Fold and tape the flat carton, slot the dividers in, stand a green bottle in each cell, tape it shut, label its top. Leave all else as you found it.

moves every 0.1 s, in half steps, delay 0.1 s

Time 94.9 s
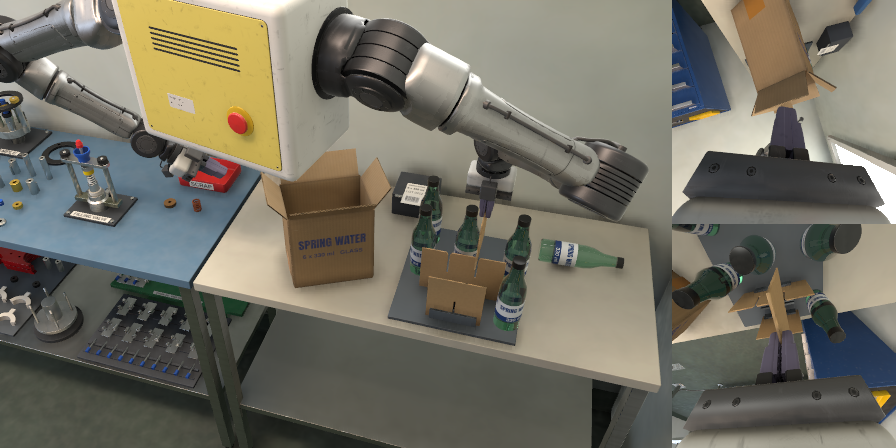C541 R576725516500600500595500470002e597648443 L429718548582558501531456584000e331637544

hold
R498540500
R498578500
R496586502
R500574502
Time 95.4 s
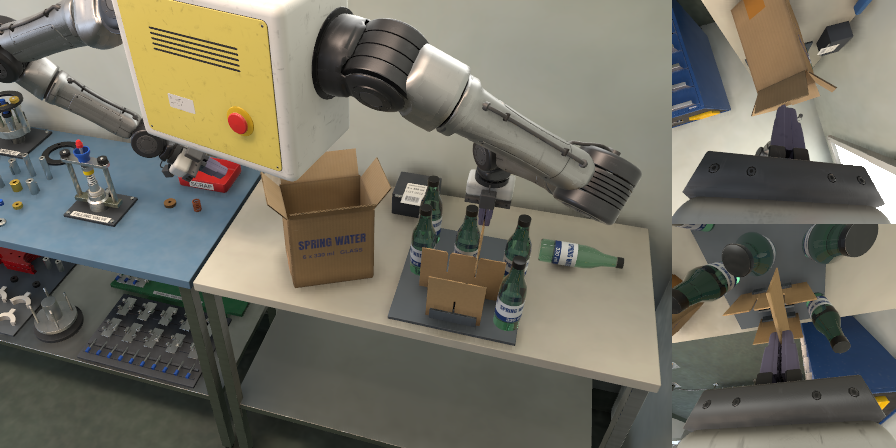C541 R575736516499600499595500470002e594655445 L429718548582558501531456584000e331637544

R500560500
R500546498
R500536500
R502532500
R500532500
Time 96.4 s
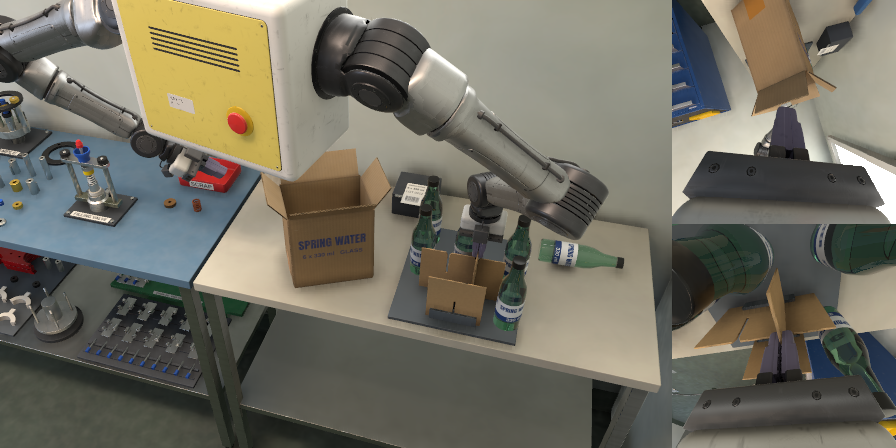C541 R575755516500600499595500470002e588663449 L429718548582558501531456584000e331637544

R500498500502498500516
hold
R500500500500500500500
hold
R500500500
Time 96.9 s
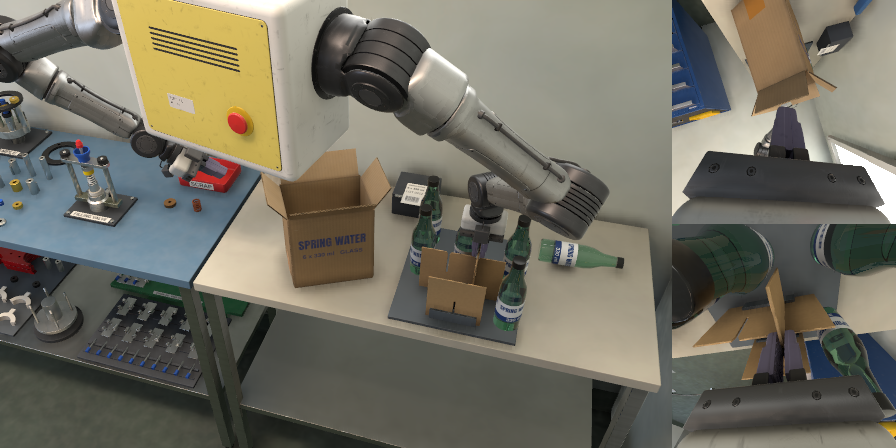C541 R575755516500600500596500471012e588663449 L429718548582558501531456584000e331637544

hold
R500494500
R498464498e517478493
R496436494500506500500
R482444473500538500500
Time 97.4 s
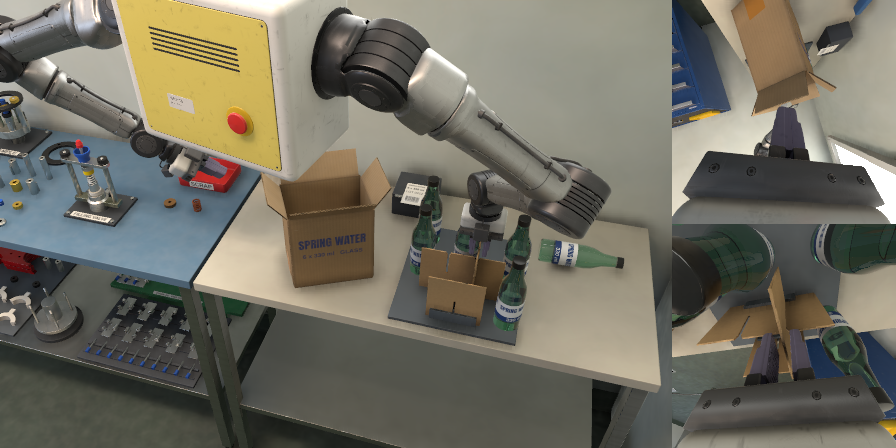C541 R575751516500600500596500471018e590661448 L429718548582558501531456584000e331637544

R461468453500570500500
R452486440498586500500
R454490438498590500500
R456492441500584500500
R462492449500572500500
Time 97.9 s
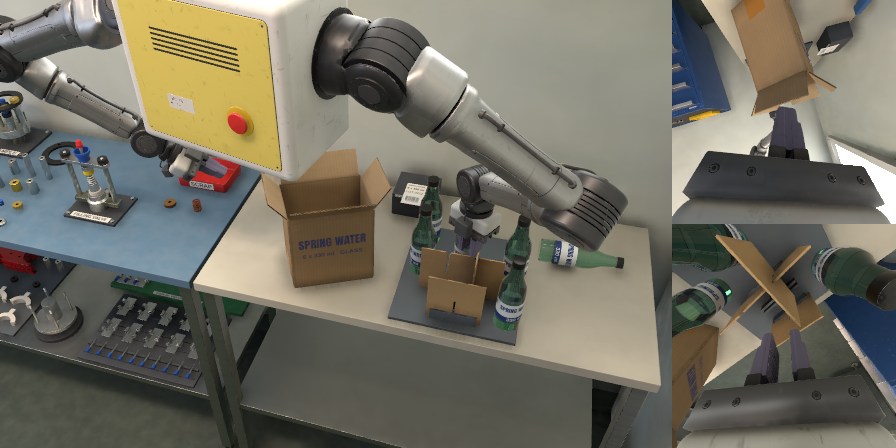C541 R566742504500600500561500421018e590658435 L429718548582558501531456584000e331637544

R478494472500544502500
R493498491
R500500500500502500500
hold
R500504500500504500500
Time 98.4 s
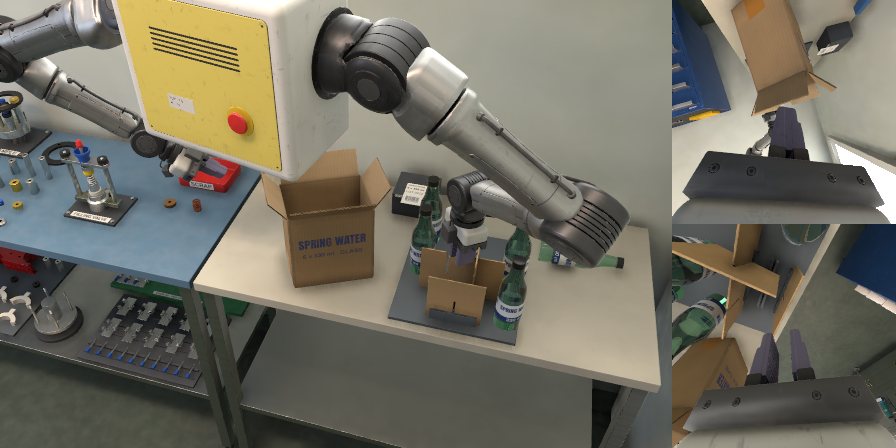C541 R561741496500600500530500405018e588658429 L429718548582558501531456584000e331637544

R500520500500526500500e494510504
R500538500500552500500
R500548502500562500500
R500548500500562500500
R500548500500550500500
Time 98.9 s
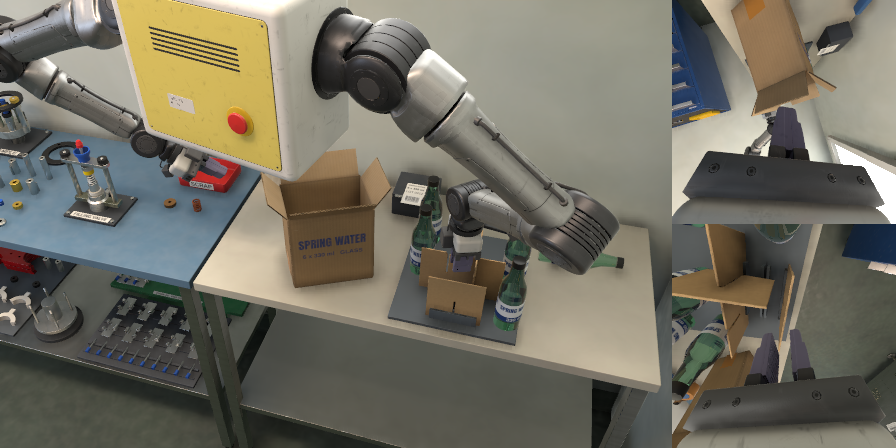C541 R561748497500600500499500400018e584663429 L429718548582558501531456584000e331637544

R500550500500536500500
R500550500500518500500
R500546500500506500482
R500530500
hold
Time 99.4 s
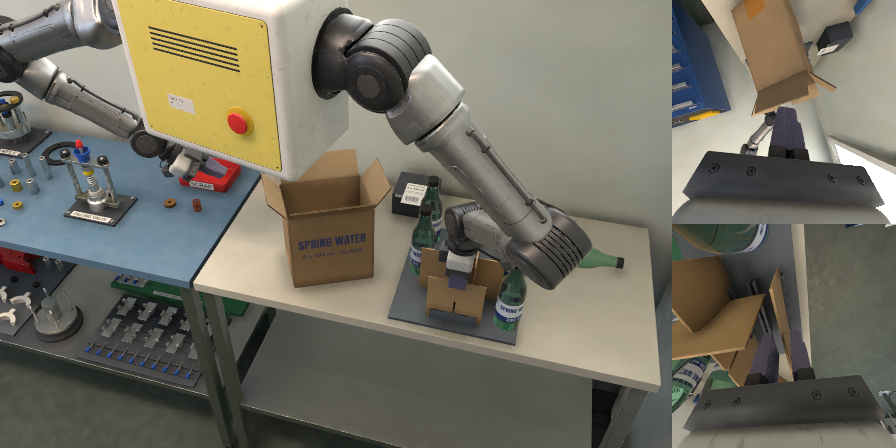C541 R561761497499600500470499405018e577671430 L429718548582558501531456584000e331637544

hold
hold
hold
hold
hold
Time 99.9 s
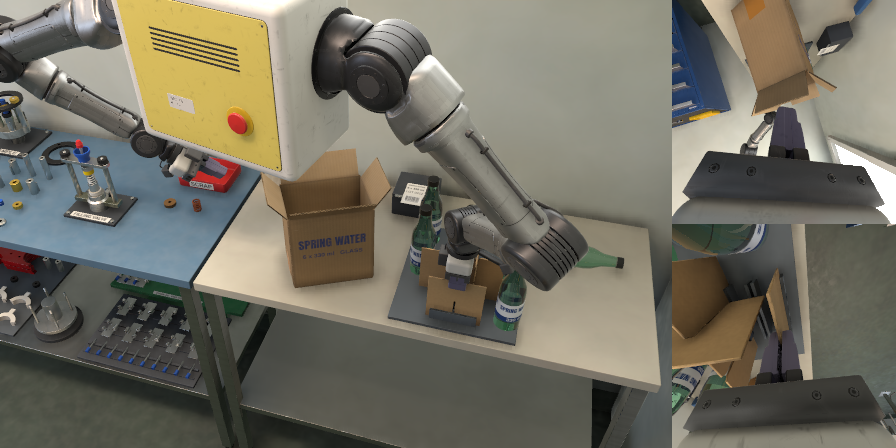C541 R561763497500600500470499405002e576672430 L429718548582558501531456584000e331637544

R500464500
R500426500e531464484
R502402500e540452481
R500390500e540448481
R498382500500500500500e539442483
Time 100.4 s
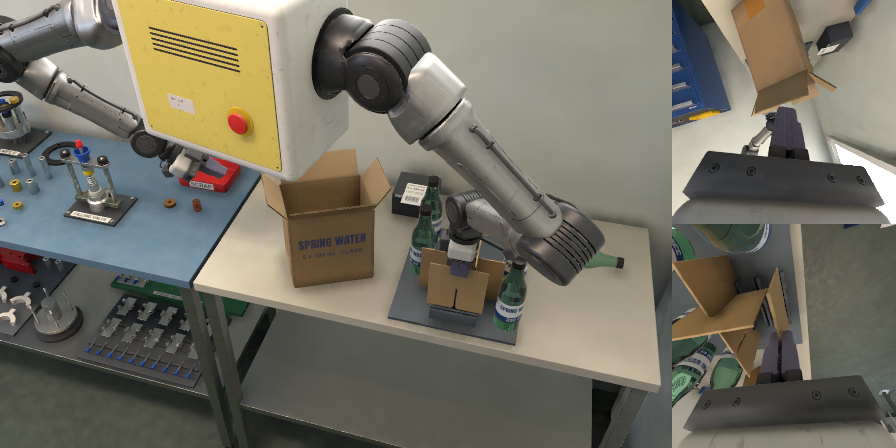C541 R561749497500600500470500405002e582665427 L429718548582558501531456584000e331637544

R500380502500496500500
R501404512500478500500
R498436524500456500500
R497466536500432500500
R499486544500416500500
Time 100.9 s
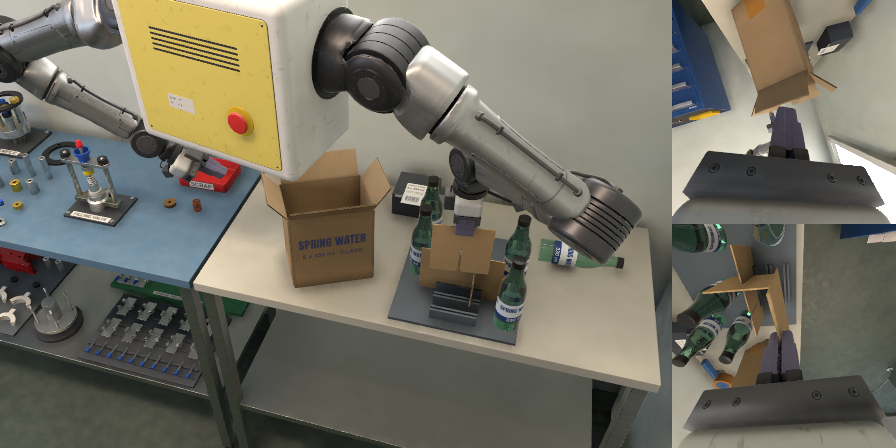C541 R561722499500600500487500401002e590653426 L429719548582558501531456584000e331637544

R496494548500412500500
R496496548500412500500
R496496548500410500500
R498496548500410500500
R499496546500410500500
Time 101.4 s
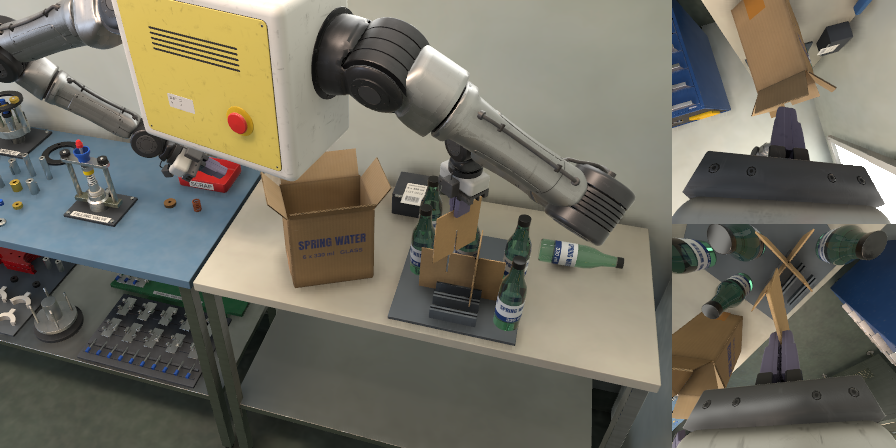C541 R560720512500600500564500423002e592656439 L429718548582558501531456584000e331637544

R499496544500416500500e510496549
R498498528500448500500
hold
R498500498500498500500
hold
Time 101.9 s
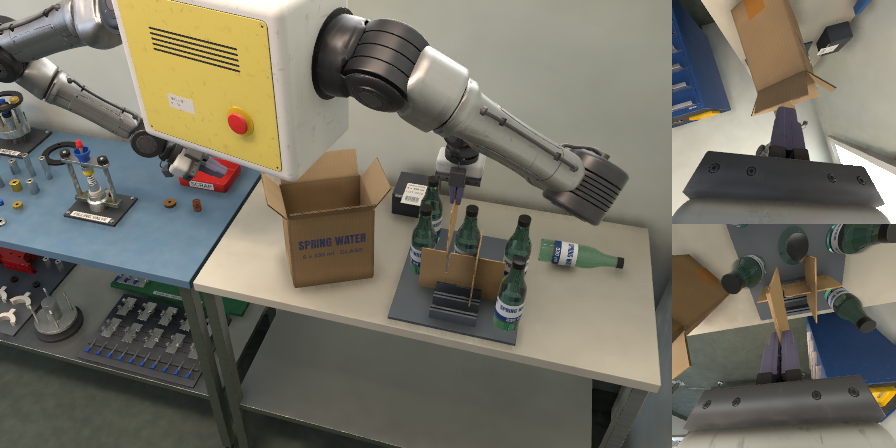C541 R560719521500600500595500470002e594656449 L429718548582558501531456584000e331637544

R500506500
R500538500
R500574500
R500590500
R500586500
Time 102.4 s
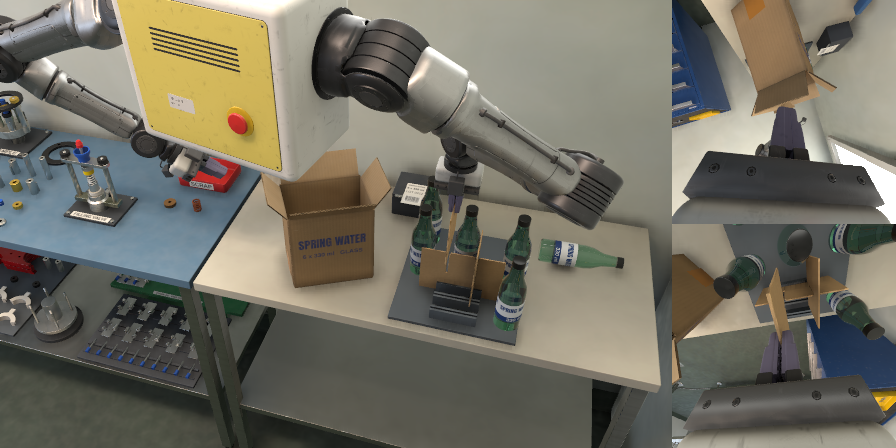C541 R560728520500600499595500470002e592659449 L429718548582558501531456584000e331637544

R500576500
R500564500
R500552500
R500544500
R500540500
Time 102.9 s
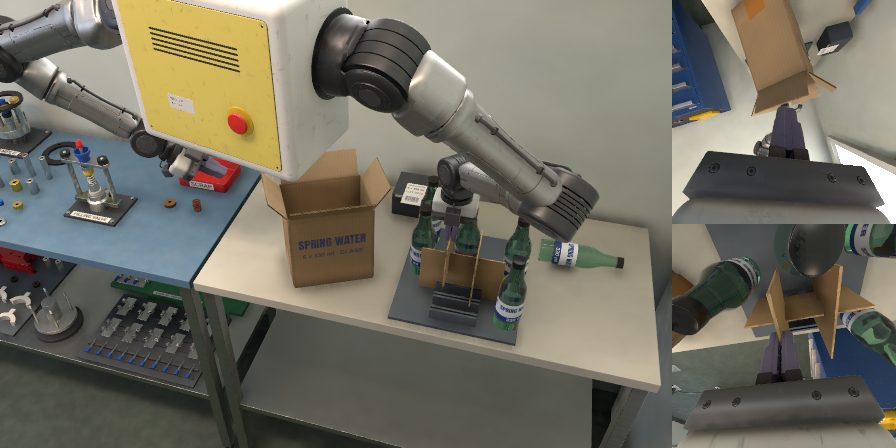C541 R560747521500600500595500470002e586667451 L429718548582558501531456584000e331637544

R502536500
R500522500
R500506500
hold
hold
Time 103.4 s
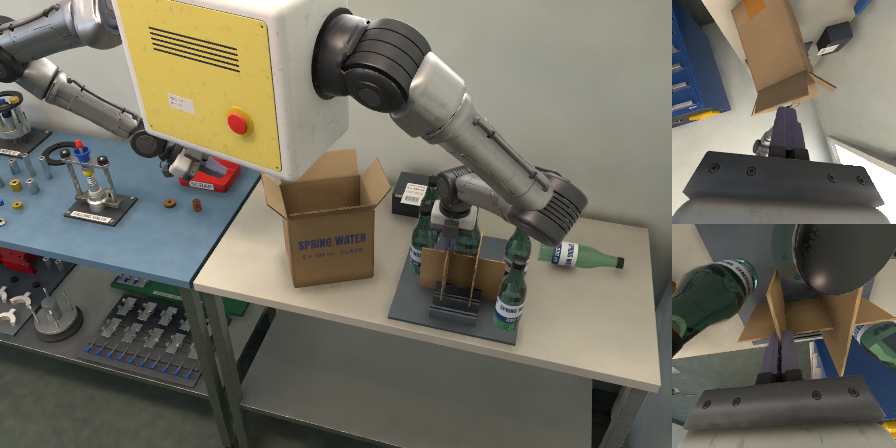C541 R560755521500600500595500470002e583670453 L429718548582558501531456584000e331637544

R500500500500498500516
hold
hold
hold
hold
